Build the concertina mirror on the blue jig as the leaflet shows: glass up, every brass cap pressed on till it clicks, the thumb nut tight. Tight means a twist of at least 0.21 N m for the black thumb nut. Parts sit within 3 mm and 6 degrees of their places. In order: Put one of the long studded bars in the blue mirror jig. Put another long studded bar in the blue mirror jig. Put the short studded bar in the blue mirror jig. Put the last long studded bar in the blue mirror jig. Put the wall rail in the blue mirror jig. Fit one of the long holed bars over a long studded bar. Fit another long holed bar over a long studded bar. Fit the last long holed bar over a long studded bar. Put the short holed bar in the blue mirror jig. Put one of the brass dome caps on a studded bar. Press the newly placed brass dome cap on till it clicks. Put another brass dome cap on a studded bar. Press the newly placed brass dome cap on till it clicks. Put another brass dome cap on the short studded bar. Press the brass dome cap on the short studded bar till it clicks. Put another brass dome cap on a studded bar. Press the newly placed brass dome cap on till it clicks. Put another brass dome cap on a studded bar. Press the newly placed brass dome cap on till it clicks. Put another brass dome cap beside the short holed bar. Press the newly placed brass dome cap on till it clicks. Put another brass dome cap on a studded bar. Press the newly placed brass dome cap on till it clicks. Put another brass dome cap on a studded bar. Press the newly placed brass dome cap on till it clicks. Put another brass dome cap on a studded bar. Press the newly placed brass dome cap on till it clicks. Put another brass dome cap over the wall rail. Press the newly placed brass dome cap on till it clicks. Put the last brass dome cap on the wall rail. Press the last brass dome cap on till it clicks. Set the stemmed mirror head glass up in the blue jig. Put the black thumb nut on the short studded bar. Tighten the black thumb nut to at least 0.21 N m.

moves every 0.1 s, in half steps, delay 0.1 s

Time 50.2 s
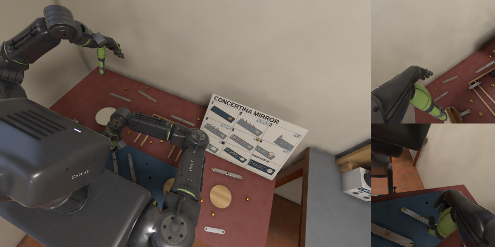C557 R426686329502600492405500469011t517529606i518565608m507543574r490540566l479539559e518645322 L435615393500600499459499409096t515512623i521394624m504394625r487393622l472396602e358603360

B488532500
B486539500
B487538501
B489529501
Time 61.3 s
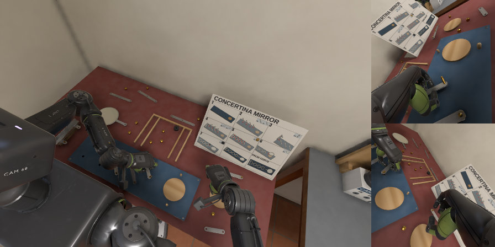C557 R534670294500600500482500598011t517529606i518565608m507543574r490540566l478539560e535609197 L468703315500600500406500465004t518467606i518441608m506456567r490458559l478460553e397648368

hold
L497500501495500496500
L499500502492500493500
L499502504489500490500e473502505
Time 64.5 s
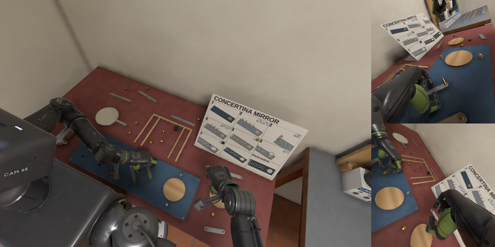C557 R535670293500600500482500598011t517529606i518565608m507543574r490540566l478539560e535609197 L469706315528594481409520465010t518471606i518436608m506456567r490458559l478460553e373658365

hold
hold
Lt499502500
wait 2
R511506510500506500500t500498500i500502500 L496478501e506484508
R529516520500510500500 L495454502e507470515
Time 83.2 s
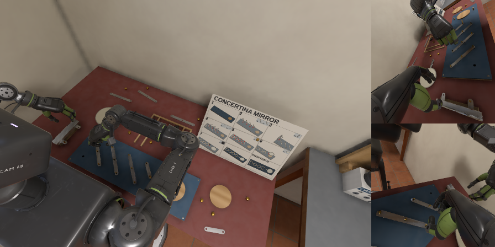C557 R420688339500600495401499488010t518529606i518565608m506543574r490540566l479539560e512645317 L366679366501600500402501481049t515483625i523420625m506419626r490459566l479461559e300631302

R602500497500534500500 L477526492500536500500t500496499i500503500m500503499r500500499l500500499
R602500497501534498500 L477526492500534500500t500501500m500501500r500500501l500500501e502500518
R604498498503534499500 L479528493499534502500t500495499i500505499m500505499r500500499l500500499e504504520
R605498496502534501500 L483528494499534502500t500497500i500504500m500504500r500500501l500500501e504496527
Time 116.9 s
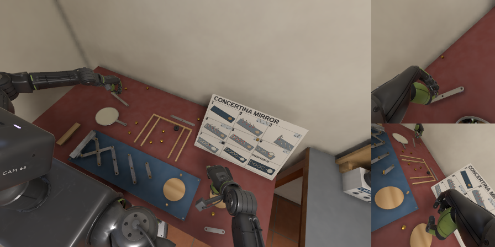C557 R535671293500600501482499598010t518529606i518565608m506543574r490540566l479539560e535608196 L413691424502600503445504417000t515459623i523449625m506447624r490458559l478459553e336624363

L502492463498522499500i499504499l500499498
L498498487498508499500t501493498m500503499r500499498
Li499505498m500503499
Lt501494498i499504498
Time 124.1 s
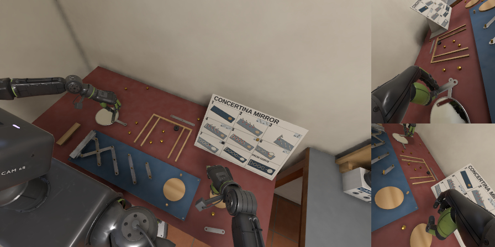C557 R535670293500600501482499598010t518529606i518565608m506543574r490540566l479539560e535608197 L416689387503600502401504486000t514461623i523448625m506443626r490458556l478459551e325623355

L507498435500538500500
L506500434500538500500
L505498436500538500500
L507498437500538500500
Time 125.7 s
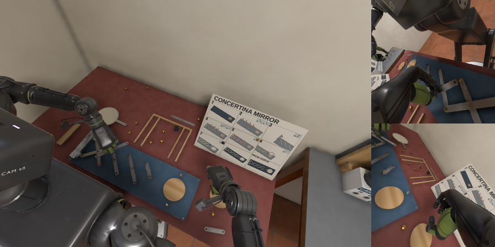C557 R535671293500600501482499598010t518529606i518565608m506543574r490540566l479539560e535608197 L423689332503600497445504584000t514461623i523448625m506443626r490458556l478459551e337628364

L503520467500522500500
L500524481500518500500
L499518491500510500500
L499508497
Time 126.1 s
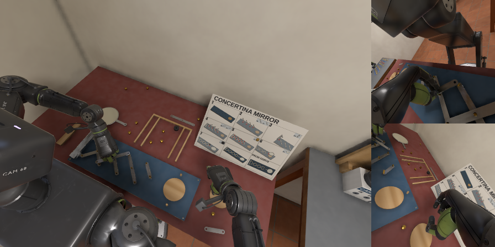C557 R535671293500600501482499598010t518529606i518565608m506543574r490540566l479539560e535608196 L424694326502600497459503591000t514461623i523448625m506443626r490458556l478459551e345630367

hold
hold
L496502499
L496506501500496500500
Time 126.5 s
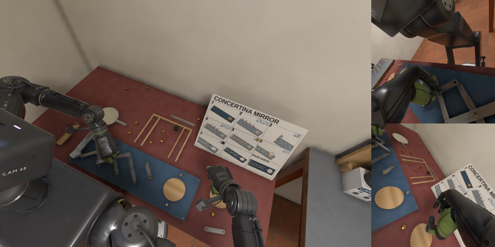C557 R535671293500600501482499598010t518529606i518565608m506543574r490540566l479539560e535608196 L424695326502600497459504591000t514461623i523448625m506443626r490458556l478459551e346631367

L496510501500494500500
L498510499
L498506499500498500500
L498500499
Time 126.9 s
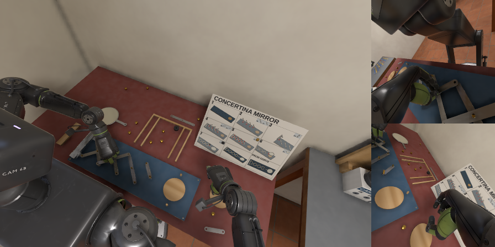C557 R535671293500600501482499598010t518529606i518565608m506543574r490540566l479539560e535608196 L424697326502600497457504590000t514461623i523448625m506443626r490458556l478459551e345632367

hold
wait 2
L498500499500498500500
hold
L498502499
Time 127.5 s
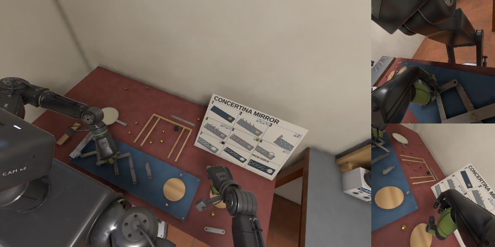C557 R535671293500600501482499598010t518529606i518565608m506543574r490540566l479539560e535608196 L424697326502600497456503590000t514461623i523448625m506443626r490458556l478459551e345632367

L498504499
L498504499
L497504501
L498506499
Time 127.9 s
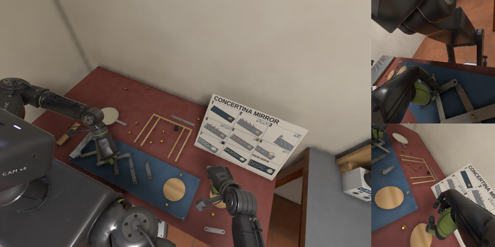C557 R535671293500600501481499598010t518529606i518565608m506543574r490540566l479539560e535608196 L424698326502600497456503590000t514461623i523448625m506444626r490458556l478459551e345632367

L498506499
L498506499
L498506499
L498506499
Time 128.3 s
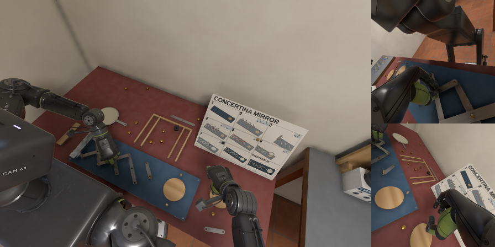C557 R535671293500600501482499598010t518529606i518565608m506543574r490540566l479539560e535608196 L424700326502600497456503590000t514461623i523448625m506444626r490458556l478459551e345633367

L498506499
hold
hold
hold
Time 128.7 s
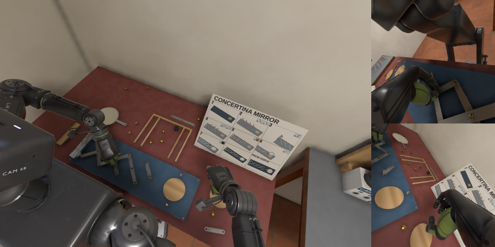C557 R535671293500600501482499598010t518529606i518565608m506543574r490540566l479539560e535608196 L424701326502600497456503590000t514461624i523448625m506444625r490458556l478459551e345634366

Lt502494498i500501499m500503498r500499500
Lt501501499i500495500m500498499r500501504l500500502
Lt501508501i501489501m500493500r500502508l501501504
Lt501511501i500487501m500491500r500502508l501502507
hold
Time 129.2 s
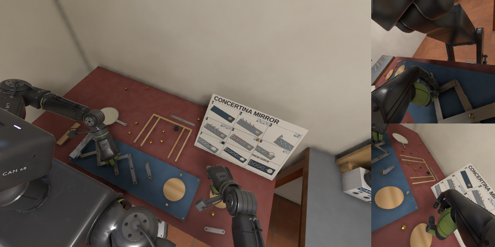C557 R535671293500600501482499598010t518529606i518565608m506543574r490540566l479539560e535608196 L424701326502600497456503590004t515462623i523444625m506442625r490459560l478459553e345634366

Li500496500l500501504
Lr500500502
hold
hold
hold
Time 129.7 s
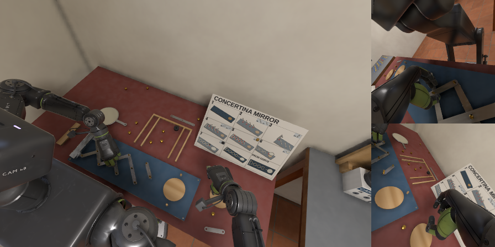C557 R535671293500600501482499598010t518529606i518565608m506543574r490540566l479539560e535608196 L424701326502600497456503590022t515472624i524435625m506434625r490460566l478461559e345634366

L497496501
L498492499
L500482500500496500500
L501466503500492500500
L508454507500484500500
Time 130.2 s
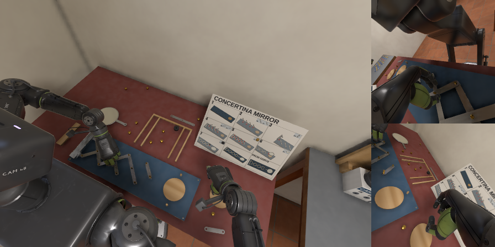C557 R535671293500600501482499598010t518529606i518565608m506543574r490540566l479539560e535608196 L424698326502600497454503589022t515472624i524435625m506434625r490460566l478461559e344633366

L518454515498476499500
L532462524498468499500t500501500i500499500m500499500
L542474531500464500500e510482508
L549484536500464500500e521484512
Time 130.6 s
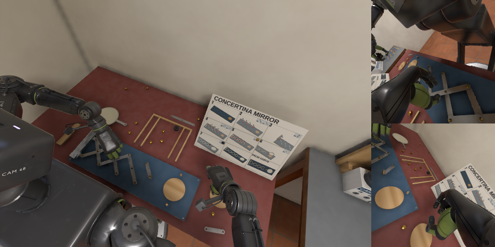C557 R535670293500600501482499598010t518529606i518565608m506543574r490540566l479539560e535608196 L429690330502600497438504578023t515472624i524435625m506434625r490460566l478461559e343629366

L552492539500464500500
L554496540500464500500
L552498539501464498500
L552498539501464498500
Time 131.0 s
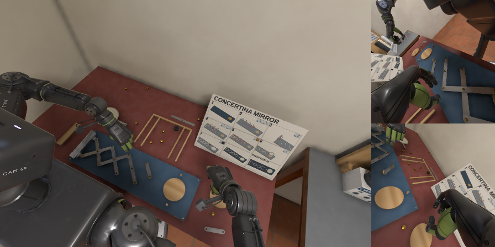C557 R535671293500600501482499598010t518529606i518565608m506543574r490540566l479539560e535608196 L441688339502600498419503559024t515473624i524434625m506434625r490460566l478461559e348627369

L550498538501462498500
L550498538501462498500
L552498539500464500500
L552498539500464500500
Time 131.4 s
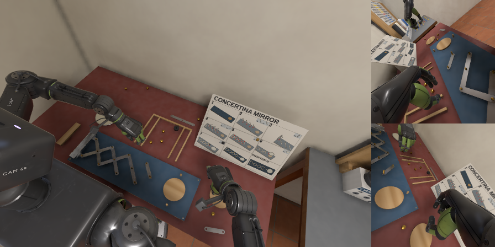C557 R535671293500600501481499598010t518529606i518565608m506543574r490540566l479539560e535608196 L452688347503600498406504534024t515473624i524434625m506434625r490460566l478461559e355627371

L553498537501462498500e541496510
L551498536501462498500e542502508
L550498538502464501500e544508507
L550498538500464500500e545512505
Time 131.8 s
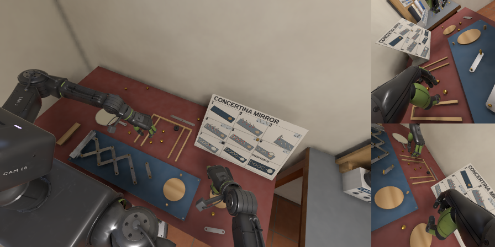C557 R536671293500600501482499598010t518529606i518565608m506543574r490540566l479539560e535608196 L464689356503600499400503507024t515473624i524434625m506434625r490460566l478461559e364627374

L550498538501462498500e547510504
L550498538501462498500
L551496536503464499500
L551496536502464501500
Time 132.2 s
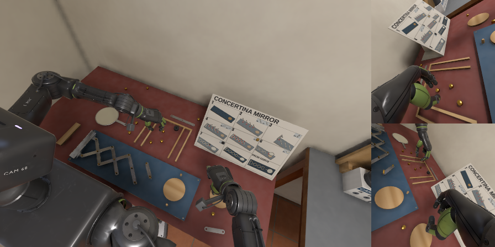C557 R535671293500600501481499598010t518529606i518565608m506543574r490540566l479539560e535609197 L476689364503600500402503480024t515473624i524434625m506434625r490460566l478461559e374630375

L550498538500462500500
L552498539501462498500
L552498539501464498500
L551498536500464500500
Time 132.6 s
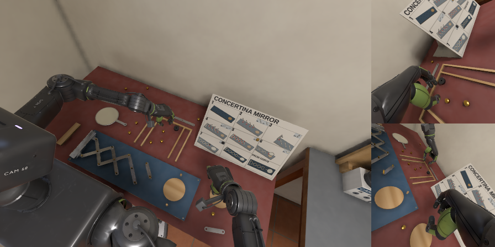C557 R536671293500600501482499598010t518529606i518565608m506543574r490540566l479539560e535608196 L487689373503600501411503454024t515473624i524434625m506434625r490460566l478461559e386632374

L551498536502464501500
L551498536502464501500e570496482
L550500538501462498500
L550506538501462498500
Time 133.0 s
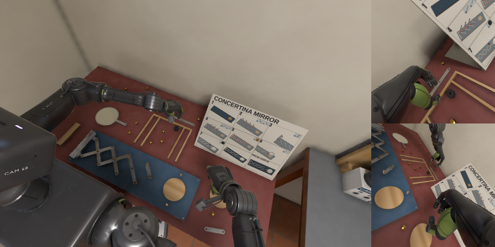C557 R536671293500600501482499598010t518529606i518565608m506543574r490540566l479539560e535608196 L499689382502600502427503432024t515473624i524434625m506434625r490460566l478461559e401633371

L547518535502464501500
L539528528502466501500
L526534517503470499500
L513536511501476498500
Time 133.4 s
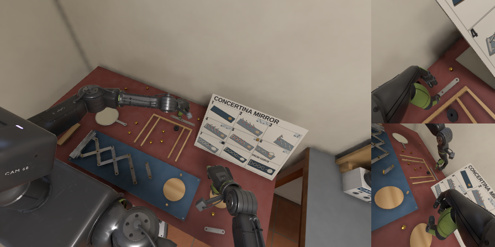C557 R536671293500600501482499598010t518529606i518565608m506543574r490540566l479539560e535608196 L509694389501600502447503415024t515473624i524434625m506434625r490460566l478461559e416635364

L502536505500482500500
L499526502502490501500
L499512497503496499500
hold
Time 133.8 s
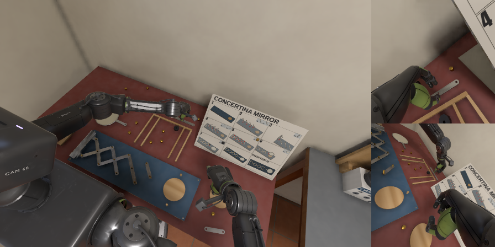C557 R535671293500600501481499598010t518529606i518565608m506543574r490540566l479539560e535608196 L510700390501600503457503410024t515473624i524434625m506434625r490460566l478461559e422639359

L496496499500500500500
hold
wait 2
L498500499
L497510501
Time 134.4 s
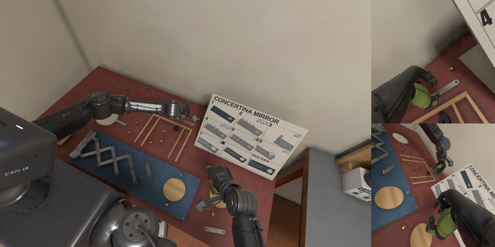C557 R536671293500600501482499598010t518529606i518565608m506543574r490540566l479539560e535608196 L510700390501600503458503410024t515473624i524434625m506434625r490460566l478461559e422639359

L497522501
L498528499
L499526497
L496518499
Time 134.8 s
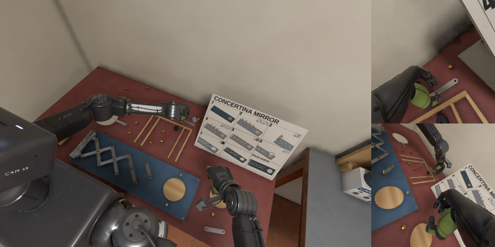C557 R536671293500600501482499598010t518529606i518565608m506543574r490540566l479539560e535608196 L510705390501600503457503410024t515473624i524434625m506434625r490460566l478461559e423642358

L496512499
L496508499
L496508501
L496506501
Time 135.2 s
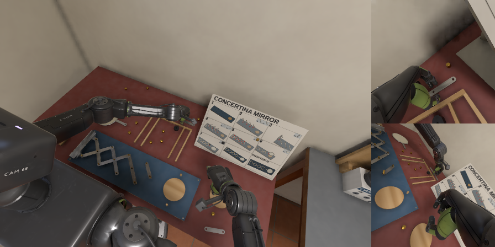C557 R535670293500600501481499598010t518529606i518565608m506543574r490540566l479539560e535608196 L510707390501600503457503410024t515473624i524434625m506434625r490460566l478461559e423643357

L496504501t500496500i500505500m500505500
L496502501
Lt500496500i500505500
L497502501t500495500i500505500m500505500
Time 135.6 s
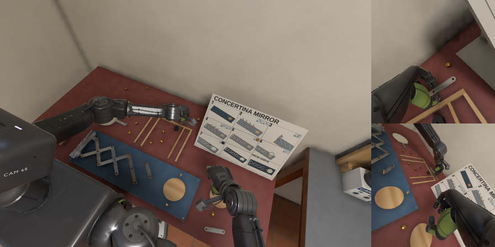C557 R536671293500600501482499598010t518529606i518565608m506543574r490540566l479539560e535608197 L510707390501600503457503410020t515472624i524437625m506437625r490460566l478461559e423643357

Lt500495500i500505500m500505500
L496500501t500495500i500505500m500505500
Lt500494500i500499500m500505500
Lt500494500i500498500m500499500
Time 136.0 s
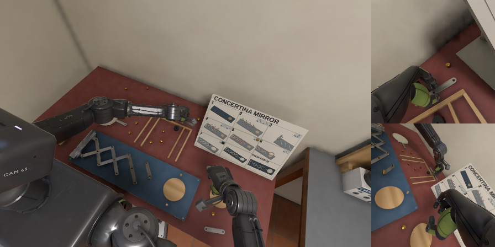C557 R535671293500600501481499598010t518529606i518565608m506543574r490540566l479539560e535608197 L510707390501600503457503410011t515468625i524443626m506442625r490460566l478461559e423643357

Lt500497499i500502500m500501500
Lt500493497i499506499m500503498r500500499l501499499
Lt500493497r500500497l501499498
Lt500493498i499505499m500504499l501500497
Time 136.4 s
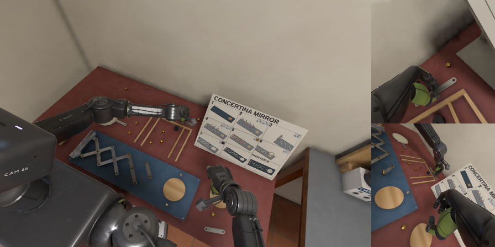C557 R535671293500600501481499598010t518529606i518565608m506543574r490540566l479539560e535608197 L510707390501600503457503410007t515465624i524443626m507443625r490460566l479461559e423643357

Lt501494499i499504499m499504499r500500497l500500497
Lt501494498r500500497
Lt501493498i500503499m499505498r500500497l500500498
L498496499r500500497l501499498
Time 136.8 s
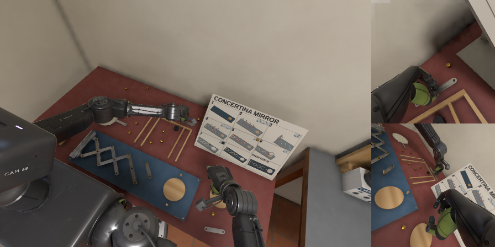C557 R535671293500600501481499598010t518529606i518565608m506543574r490540566l479539560e535608197 L510707390501600503457504410001t515462623i523447625m506444625r490460562l479461556e423643357

L496492499r500499497l501499498
L496484499
L494466498r500499497l500500498
L496448494501504498500
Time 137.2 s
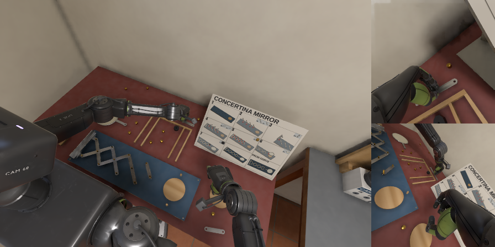C557 R536671293500600501482499598010t518529606i518565608m506543574r490540566l479539560e535608196 L510706390501600503458503410001t515462624i524448625m506445625r490459559l479460553e423643357

L489438490501514498500
L481438483500526500500i499502499r500499499l500499499
L473448474500534500500
L468462464500536500500e449478533
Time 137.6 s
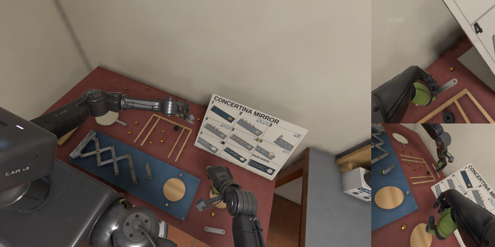C557 R536671293500600501481499598010t518529606i518565608m506543574r490540566l479539560e535608196 L508694388502600503449504414001t515462624i523448625m506445625r490459557l479460552e417638363

L462476457500538500500r499499499l500499499
L459486454499538502500
L459492454497538501500
L459496454498540499500
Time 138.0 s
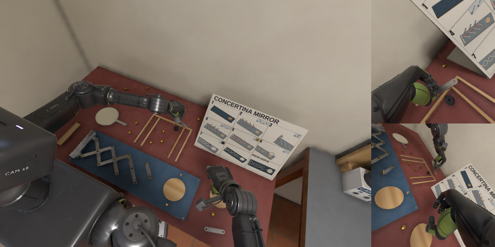C557 R535671293500600501481499598010t518529606i518565608m506543574r490540566l479539560e535609196 L501689380503600503427504432001t515462624i523448625m506445625r490458556l478458551e404635369

L459498454500540500500
L457500453500538500500e451492513
L459498454500538500500
L459498454498538499500
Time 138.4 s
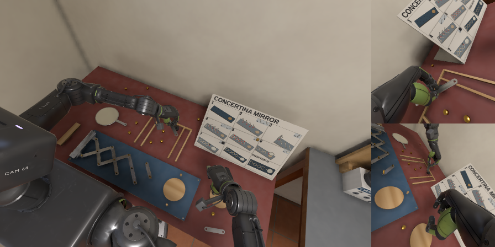C557 R535671293500600501482499598010t518529606i518565608m506543574r490540566l479539560e535608196 L493689370503600502411504456001t515462624i523448625m506445625r489458556l478458551e393635372

L459498452497538501500
L457498453499538502500
L459496454500538500500
L459498454500538500500
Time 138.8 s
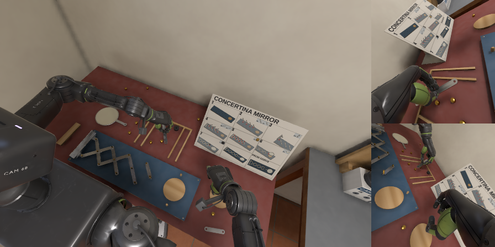C557 R535671293500600501482499598010t518529606i518565608m506543574r490540566l479539560e535608196 L484689360503600501402504483001t515462624i523448625m506445625r489458556l478458551e384633374

L457498453500538500500
L457498453498538499500e472486503
L459498454498538499500
L459498454500538500500
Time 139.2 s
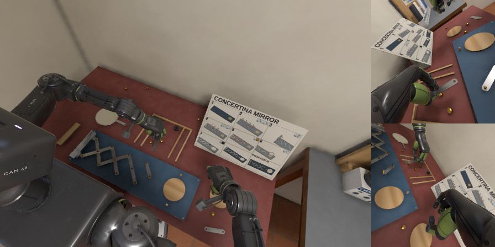C557 R535671293500600501481499598010t518529606i518565608m506543574r490540566l479539560e535608196 L476689350504600500401504511001t515462624i523448625m506445625r489458556l478458551e377631374

L459498454499540502500
L459498454499540502500
L459498454500538500500
L457500453500538500500
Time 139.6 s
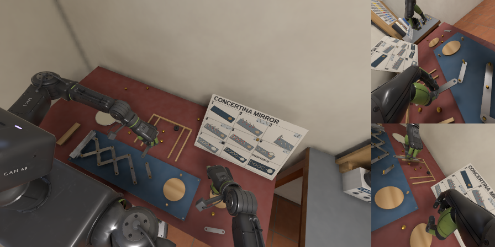C557 R535671293500600501482499598010t518529606i518565608m506543574r490540566l479539560e535609196 L467689340503600498408504539001t515462624i523448625m506445625r489458556l478458551e373630374

L457500453500538500500
L459498454500538500500
L459498454500538500500e498500499
L459500454499538502500e502498501
